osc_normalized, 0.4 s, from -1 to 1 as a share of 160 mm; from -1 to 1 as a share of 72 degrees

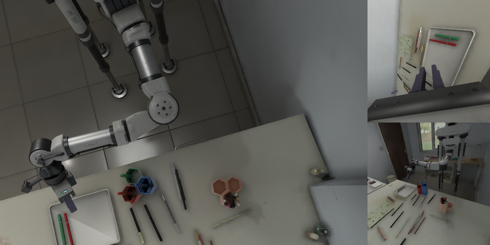R 712 -423 137, 70 -16 -70, -71 -30 -64, 16. Camera 832 -70 1258, -17 8 -98, 45 89 -1

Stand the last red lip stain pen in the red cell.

[-0.012, -0.303, -0.305, -0.383, 0.075, 0.415, 0.70]
